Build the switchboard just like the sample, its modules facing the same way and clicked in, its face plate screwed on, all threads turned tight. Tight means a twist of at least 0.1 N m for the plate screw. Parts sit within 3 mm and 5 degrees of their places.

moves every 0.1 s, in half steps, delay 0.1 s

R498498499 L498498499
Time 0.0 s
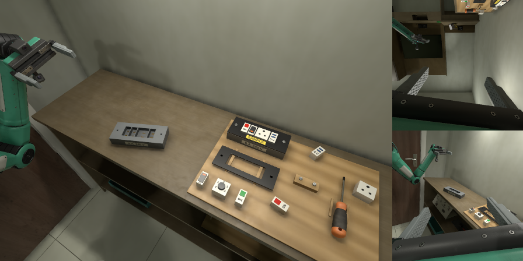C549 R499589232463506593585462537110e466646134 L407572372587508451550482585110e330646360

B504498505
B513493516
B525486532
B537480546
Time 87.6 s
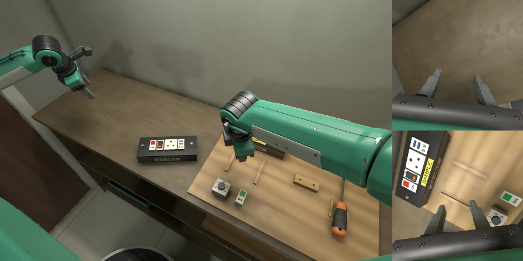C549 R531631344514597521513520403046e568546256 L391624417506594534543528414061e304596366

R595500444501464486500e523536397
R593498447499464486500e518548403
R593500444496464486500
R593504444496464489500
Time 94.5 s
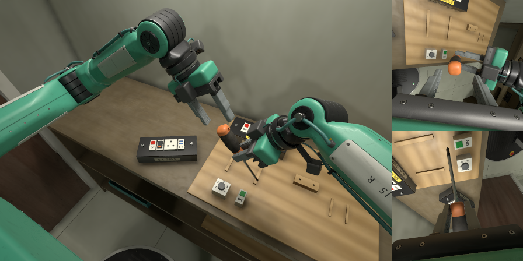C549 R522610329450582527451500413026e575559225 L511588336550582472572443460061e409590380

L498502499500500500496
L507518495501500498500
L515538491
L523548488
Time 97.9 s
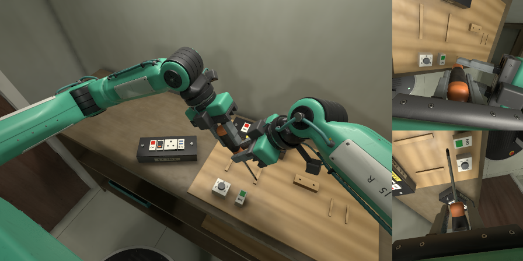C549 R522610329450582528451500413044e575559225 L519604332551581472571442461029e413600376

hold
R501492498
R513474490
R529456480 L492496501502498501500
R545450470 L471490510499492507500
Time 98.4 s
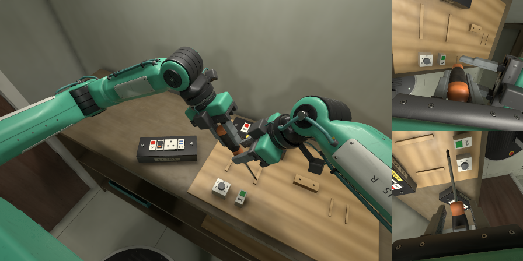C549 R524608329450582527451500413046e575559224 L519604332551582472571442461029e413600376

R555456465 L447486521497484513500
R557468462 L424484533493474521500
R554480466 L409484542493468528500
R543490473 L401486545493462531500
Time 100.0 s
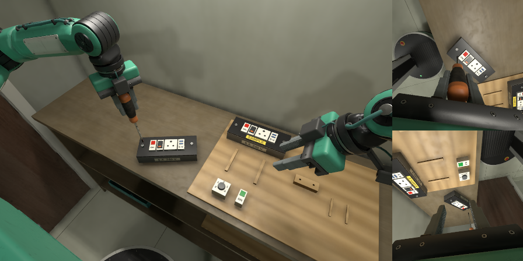C549 R543598318450582528451500413046e574563210 L447602363503600499582499558029e359564389

L494502501
hold
L497498497500500500500
L497498500
hold
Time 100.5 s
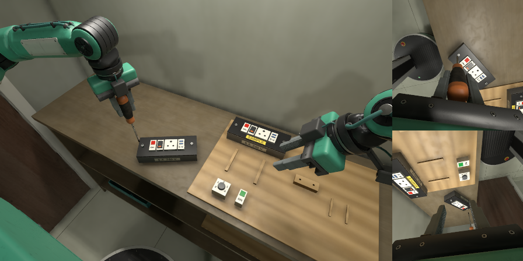C549 R543598318450582528451500413046e574563210 L445604364500600500580500561029e357564389

L502506501
L504518501
L504524501
L501522498
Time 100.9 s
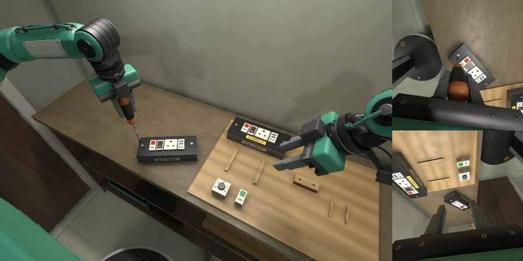C549 R543598318450582528451500413046e574563210 L446606364500600500580500561029e358565389

L498516499
L497510500500500500500
hold
L498504499
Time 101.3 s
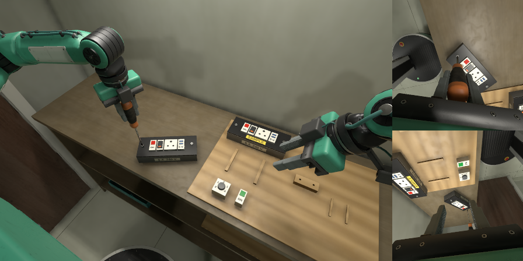C549 R543598318450582528451500413046e574563210 L447609364500600500580500561029e358567389

hold
hold
L497506500
L497508500498508499500
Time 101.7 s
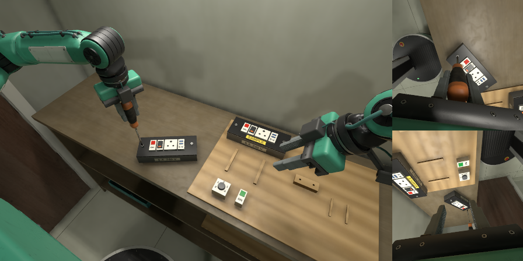C549 R543598318450582528451500413046e574563210 L447609364500600500580500561029e358567389

L497508500498544499500
L498508499500584500500
L497508497500604500500e502510501
L496508499500608500500
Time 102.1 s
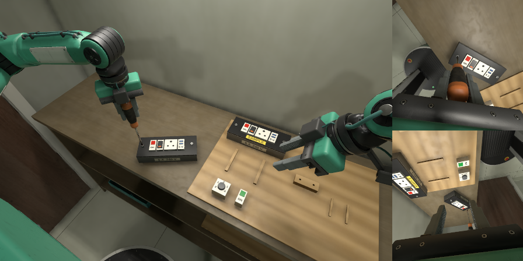C549 R543598318450582528451500413046e574563210 L447609364500600500597500523029e359569390

L496508499498608499500
L496508499500608500500
L497508497500608500500
L497508497500608500500e502512501
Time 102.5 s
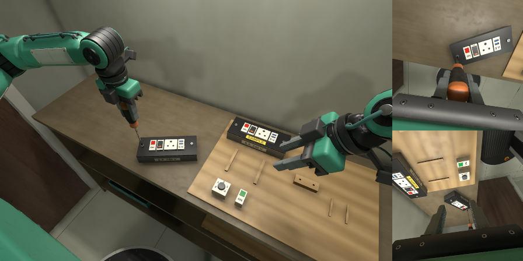C549 R543598318450582528451500413046e574563210 L447609364500600500584500446029e359571390

L497508497500608500500
R497498500 L496508499500608500500
L497508500500608500500
L497508500500608500500
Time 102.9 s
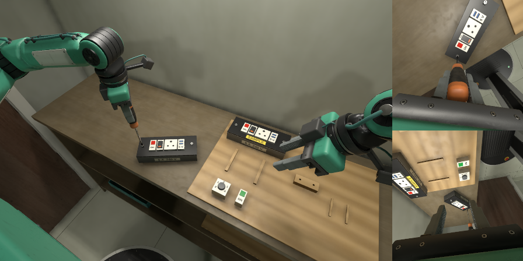C549 R543598318450582528451500413046e574563210 L447610364500600500519500402029e359573390

L496508499500608500500e503512500
L496506499500608500500e493482499
L496506499500608500500e493480499
L496506499500606500500
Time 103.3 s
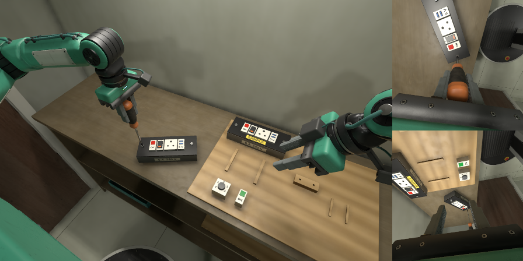C549 R543598318450582528451500413046e574563210 L447610364500600500443500418029e359573390

L496506499500608500500
L497506500500608500500e506510499
L497506500500608500500
L496506499500608500500
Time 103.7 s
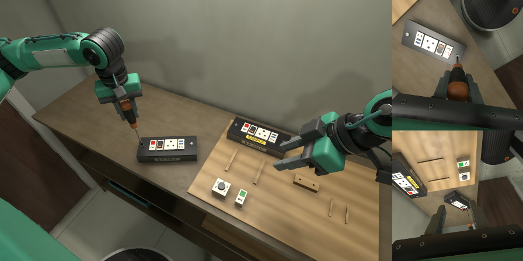C549 R543598318450582528451500413046e574563210 L446610364500600499401500484029e359573390

L496506499500608500500e502512501
L497506500500608500500e498484499
L497506500500608500500e496480499
L497506500500600500500
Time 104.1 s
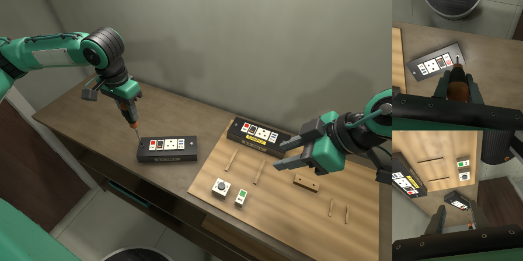C549 R543598318450582528451500413046e574563210 L446610364500600499420501560029e359573390

L496502499500564500500
L496500499
L496496499
L497492497
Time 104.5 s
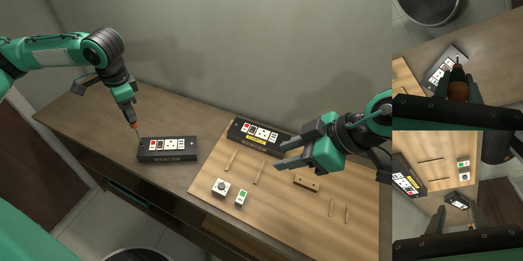C549 R543598318450582528451500413046e574563210 L446610364500600499448501585029e359572390

L497488497
L498490499502494501500
L498494499500456500500
L496496499500416500500e496486499
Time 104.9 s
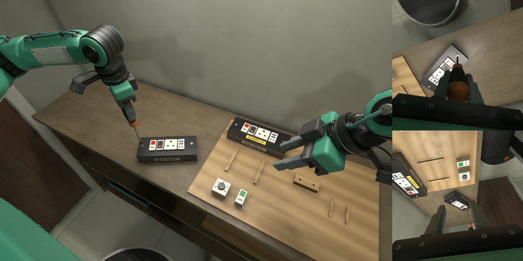C549 R543598318450582528451500413046e574563210 L447608364500600500443500582029e359572390

L496498499500398500500
L497498497500396500500
L497498497500394500500
L498498499500394500500e498486499
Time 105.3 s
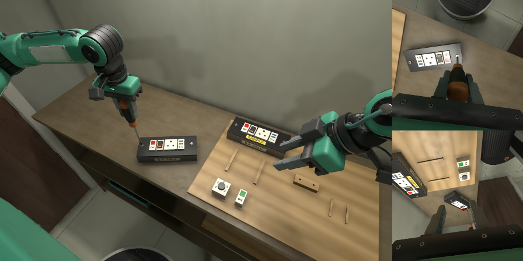C549 R543598318450582528451500413046e574563210 L446608364500600499402500521029e358569390

L498498499500394500500
L497498500500394500500
L496498499500394500500e497484497
L497498497500394500500
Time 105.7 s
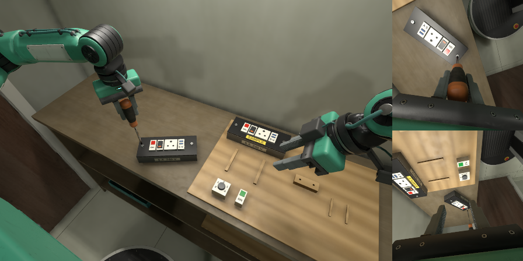C549 R543598318450582528451500413046e574563210 L446608364500600500417500444029e358566389

L498498499499394502500
L498498499499394502500
L498500499500394500500
L498500499500394500500e497482497
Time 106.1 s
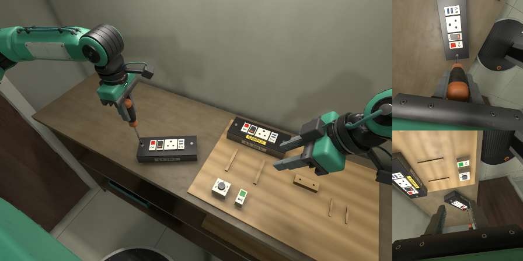C549 R543598318450582528451500413046e574563210 L447608364500600499483499402029e358563389

L497498500500394500500
L497496500500394500500
L498498499500396500500
L498498499500396500500e500484497
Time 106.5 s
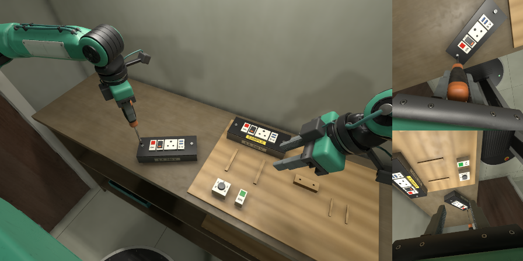C549 R543598318450582528451500413046e574563210 L447608364500600500559500419029e357560388

L497498500500394500500
L496498499500394500500
L496498499500394500500e498484496
L497498500500394500500
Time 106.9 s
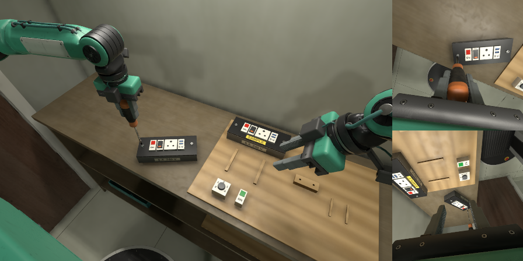C549 R543598318450582528451500413046e574563210 L447608364500600500599500485029e357557388

L497498500500394500500
L498498499500402500500e498480496
L498504499500438500500
L497508500501478498500
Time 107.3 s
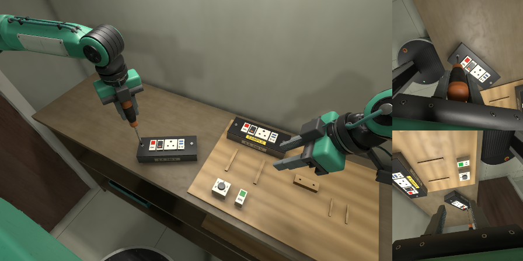C549 R543598318450582528451500413046e574563210 L447608364500600499583501556029e356552387

L496512499
L496510499500500500500
hold
hold
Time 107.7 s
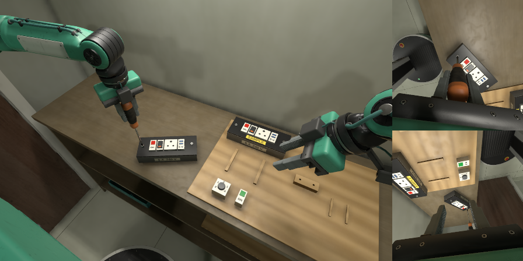C549 R543598318450582528451500413046e574563210 L447610364500600500581500559029e356552387

hold
L497506500500546500500
L497508500500590500500
L497508500500606500500
L497508500500606500500e503522505
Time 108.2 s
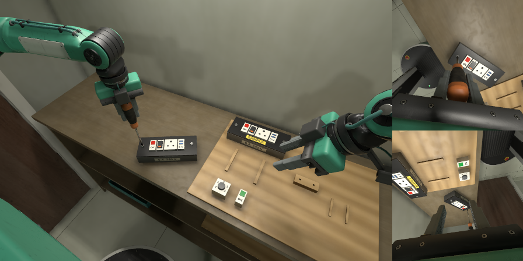C549 R543598318450582528451500413046e574563210 L447610364500600500595500530029e357555387

L497508500500608500500e502516504
L496508499500610500500e502518504
L496508499500608500500e502522504
L496508499500608500500e502522504
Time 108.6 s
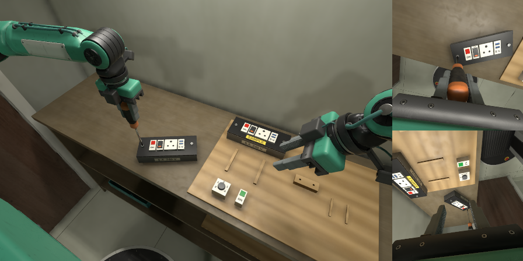C549 R543598318450582528451500413046e574563210 L447610364500600500588500453029e357558388

L496508499500608500500e505522504
L496508499500608500500e505522504
L496508499500608500500e503518503
L496508499500608500500e503518503
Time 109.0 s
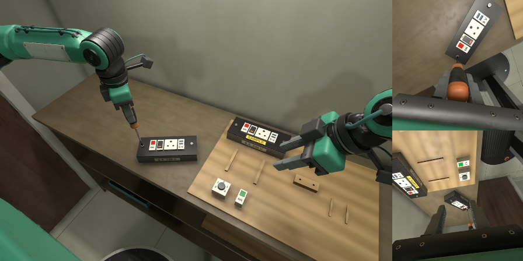C549 R543598318450582528451500413046e574563210 L447610364500600500527500404029e357561388

L496508499500608500500e506520502
L497508500500610500500e506518502
L497508500500610500500e503518503
L496508499500608500500e503520503
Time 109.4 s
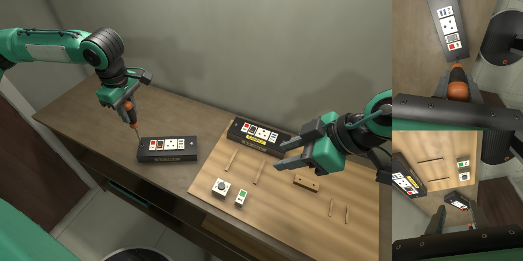C549 R543598318450582528451500413046e574563210 L447610364500600500449500414029e357564389

L496508499500608500500e503520503
L496508499500608500500e503520503
L497508500500608500500e500518503
L496508502500608500500e502514501
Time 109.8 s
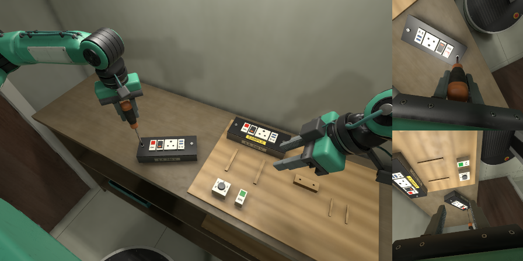C549 R543598318450582528451500413046e574563210 L447610364500600500403500477029e358567389

L497508500500608500500
L497508500500610500500
L497508500500610500500
L497506500500600500500e502512501
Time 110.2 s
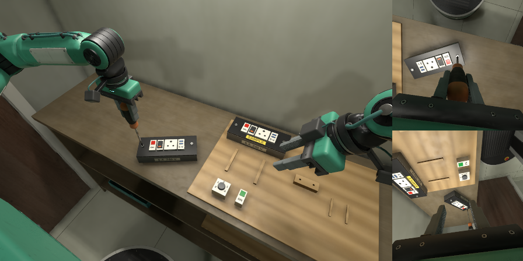C549 R543598318450582528451500413046e574563210 L447610364500600500416500554029e358569390

L497498500500562500500
L496488499500518500500
L496486499500462500500
L496492499500416500500
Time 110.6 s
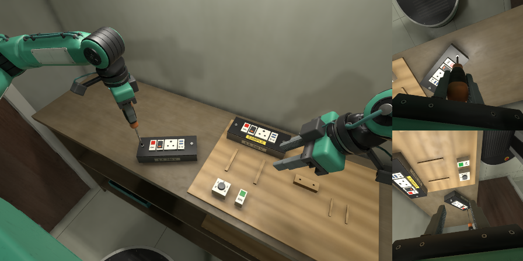C549 R543598318450582528451500413046e574563210 L447609364500600499448500586029e359570390

L497498497500398500500e498486499
L497498497500394500500
L498498499500394500500
L497500500500394500500
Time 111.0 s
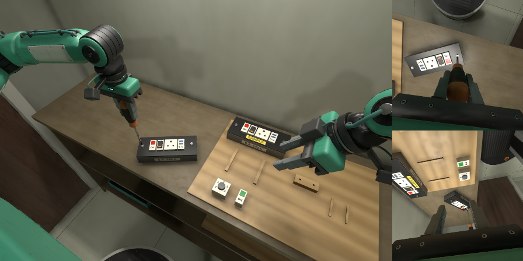C549 R543598318450582528451500413046e574563210 L446608364500600499405500532029e358567389

L497498500500394500500e500484497
L497496497500394500500
L497498497500394500500
L498498499500394500500e501488498
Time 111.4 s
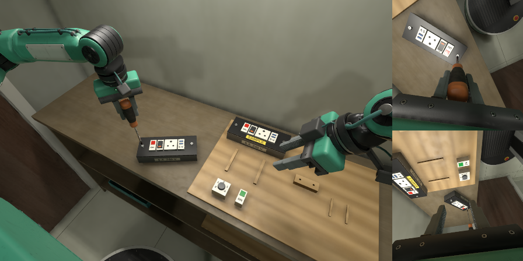C549 R543598318450582528451500413046e574563210 L446609364500600500411500454029e357565389

L498498499499394502500
L498498499499394502500e501486498
L498498499500394500500
L497498500500394500500
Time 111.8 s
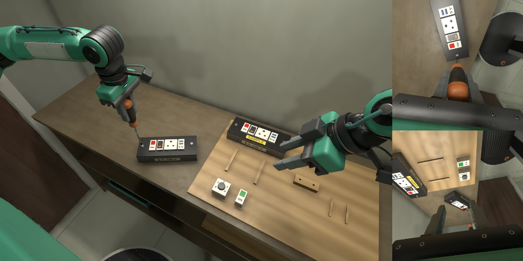C549 R543598318450582528451500413046e574563210 L447609364500600499471499404029e357562389

L497500500500394500500e500486497
L498498499500396500500
L498498499500396500500e497484497
L497498500500394500500
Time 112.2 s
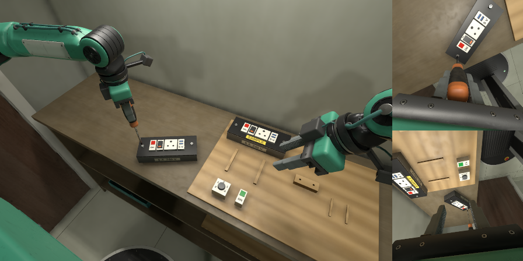C549 R543598318450582528451500413046e574563210 L447609364500600500548500412029e357558388

L497498500500394500500e498482496
L498498499500394500500
L496498499500394500500
L496498499500394500500e498482496
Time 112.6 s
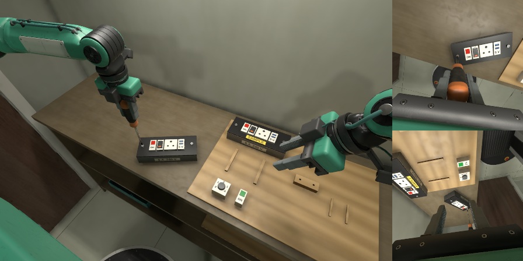C549 R543598318450582528451500413046e574563210 L447609364500600500596500474029e357555387

L496498499500394500500
L497498500500402500500
L498504499500438500500
L498508499
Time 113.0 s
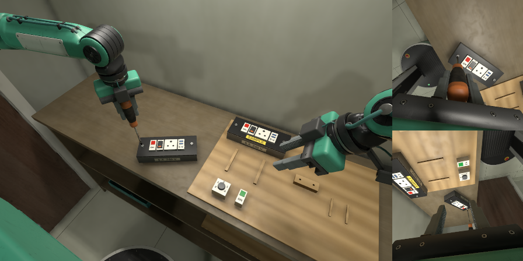C549 R543598318450582528451500413046e574563210 L447609364500600499587501549029e356551386

L497510500
L497510500
hold
hold
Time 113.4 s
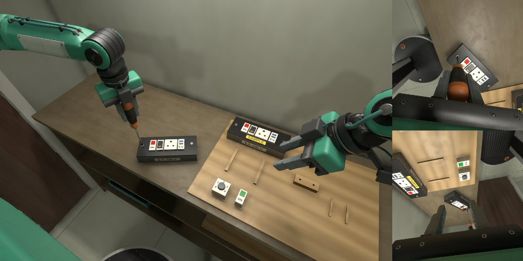C549 R543598318450582528451500413046e574563210 L447610364500600500582500557029e356551386

L497508500500500500500
hold
L496508499500508500500
L496508499500544500500e502506501
L498508499500584500500e502514504
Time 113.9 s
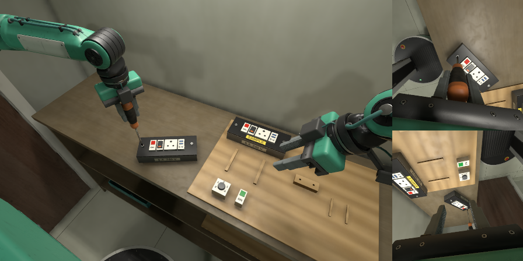C549 R543598318450582528451500413046e574563210 L447610364500600500583500556029e357552386

L498508499500604500500e502524507
L498508499500608500500e502524507
L498508499498608499500e501522506
L498508499498608499500e501522506
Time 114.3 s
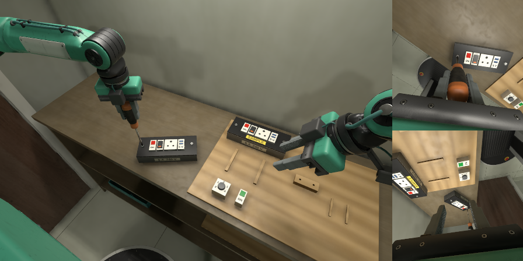C549 R543598318450582528451500413046e574563210 L447610364500600500599500489029e357554387

L498508499498608499500e501522506
L497508497500610497500e502522504
L497508497500610497500e502524504
L497508497498608499500e502524504
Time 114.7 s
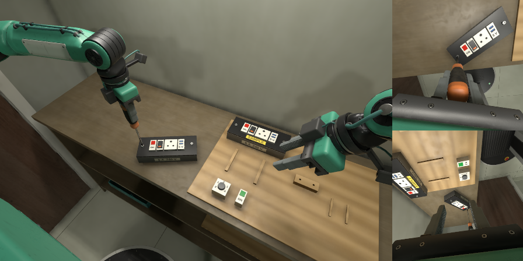C549 R543598318450582528451500413046e574563210 L447610364500600500561500421029e357557388

L498508499498608499500e502522504
L497508497498608499500e502524504
L497508497498608499500e502524504
L497508497498608499500e500520503
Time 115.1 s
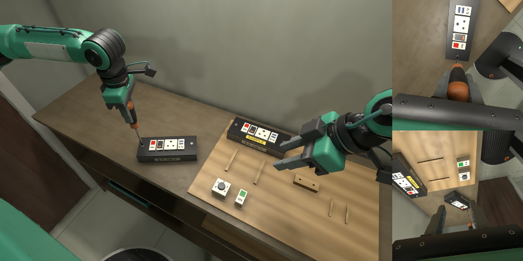C549 R543598318450582528451500413046e574563210 L447610364500600500486500401029e358561389

L497508497498608499500e500520503
L497508497498610499500e500520503
L497508497498610499500e500520503
L497508497498608499500e500522503
